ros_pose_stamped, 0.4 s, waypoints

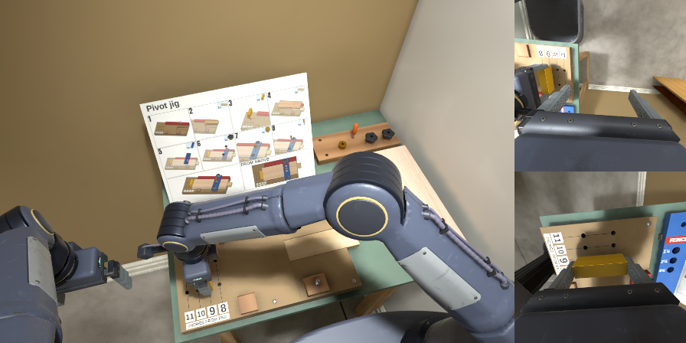R 360 271 932, 0 0 -100, 100 0 0, 89. L 317 453 1073, 0 0 -100, 0 100 0, 110. Base. Camera 81 177 1673, 57 -10 -82, -23 -97 -4
right_pose: {position: {x: 0.3597, y: 0.2710, z: 0.9321}, orientation: {x: 0.706, y: 0.708, z: 0.000, w: 0.000}}
right_gripper: {position: 0.0893}
left_pose: {position: {x: 0.3172, y: 0.4531, z: 1.0726}, orientation: {x: 0.000, y: -1.000, z: 0.001, w: 0.001}}
left_gripper: {position: 0.1100}
base: {forward: 0.0000, left: 0.0000, turn_left: 0.000}

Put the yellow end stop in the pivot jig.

right_pose: {position: {x: 0.3601, y: 0.2704, z: 0.9218}, orientation: {x: 0.706, y: 0.708, z: 0.000, w: 0.000}}
right_gripper: {position: 0.0798}
left_pose: {position: {x: 0.3171, y: 0.4533, z: 1.0726}, orientation: {x: 0.000, y: -1.000, z: 0.001, w: 0.001}}
